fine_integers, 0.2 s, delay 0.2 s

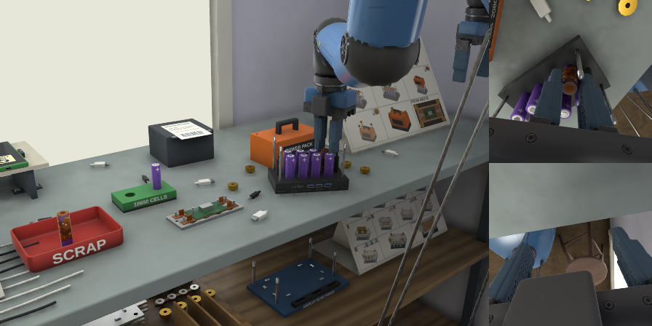R 351 -443 189, 0 0 -100, 0 -100 0, 94. L 412 -27 75, 0 0 -100, -96 -27 0, 22. Base. Camera -272 706 417, 75 -56 -36, -60 -80 0
35092,-44307,18863,31409,11,2,9400,41220,-2677,7498,-25007,18995,-4,2189,0,0,0

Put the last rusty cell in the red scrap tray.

35088,-44294,18866,31409,11,2,9400,41181,-2654,7191,-25011,18995,-8,1201,11,-10,0
